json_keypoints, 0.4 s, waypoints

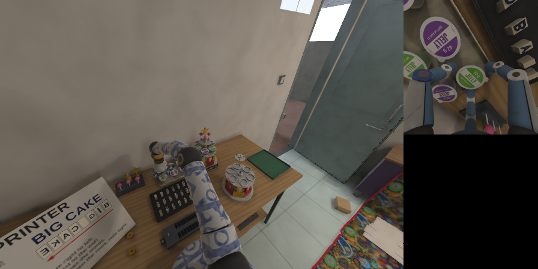R 666 33 34, -1 0 -100, -44 90 0, 59, tips 0 -38 147, 32 19 146, -32 19 147. Base. Camera 17 107 769, 73 -42 -55, -50 -87 0
{"arm": {"points": [666.5, 33.1, 154.4, 683.2, -2.8, 34.3, 648.4, 68.6, 34.4], "thumb": [0.0, -38.0, 146.9], "index": [32.5, 18.9, 146.4], "middle": [-32.5, 19.0, 146.7]}, "base": [0.0, 0.0, 0.000]}

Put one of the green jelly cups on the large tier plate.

{"arm": {"points": [666.4, 33.2, 154.1, 681.5, 1.2, 34.1, 650.5, 64.7, 34.1], "thumb": [0.0, -32.0, 146.9], "index": [28.5, 16.9, 146.4], "middle": [-28.5, 16.0, 146.7]}}
